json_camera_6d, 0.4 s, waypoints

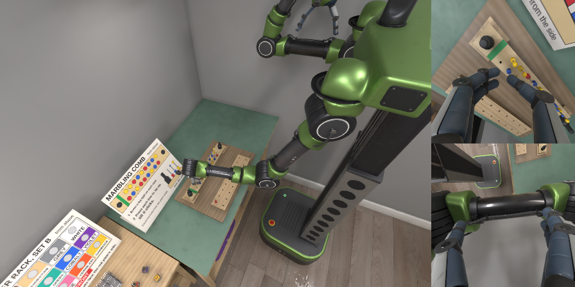R 422 -479 849, 10 65 76, -83 -37 42, 126, tips 0 -75 146, 12 74 147, -12 74 147. L -113 202 1145, 9 65 76, -23 -73 65, 12, tips 0 15 146, 12 -14 147, -12 -14 146. Base. Camera 1898, -9 -65 -76
{"right": {"position": [0.422, -0.479, 0.849], "rotation": [-0.551, 0.668, -0.500, -0.829, -0.368, 0.421], "gripper": 0.126, "thumb": [0.000, -0.075, 0.146], "index": [0.012, 0.074, 0.147], "middle": [-0.012, 0.074, 0.147]}, "left": {"position": [-0.113, 0.202, 1.145], "rotation": [-0.968, 0.234, -0.087, -0.233, -0.725, 0.648], "gripper": 0.012, "thumb": [0.000, 0.015, 0.146], "index": [0.012, -0.014, 0.147], "middle": [-0.012, -0.014, 0.146]}, "base": [0.000, 0.000, 0.000]}

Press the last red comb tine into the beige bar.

{"right": {"position": [0.422, -0.478, 0.849], "rotation": [-0.551, 0.667, -0.501, -0.829, -0.369, 0.421], "gripper": 0.126, "thumb": [0.000, -0.075, 0.146], "index": [0.012, 0.074, 0.147], "middle": [-0.012, 0.074, 0.147]}, "left": {"position": [-0.009, 0.276, 1.084], "rotation": [-0.937, 0.312, -0.156, -0.338, -0.698, 0.632], "gripper": 0.012, "thumb": [0.000, 0.015, 0.146], "index": [0.012, -0.014, 0.146], "middle": [-0.012, -0.014, 0.146]}, "base": [0.000, 0.000, 0.000]}
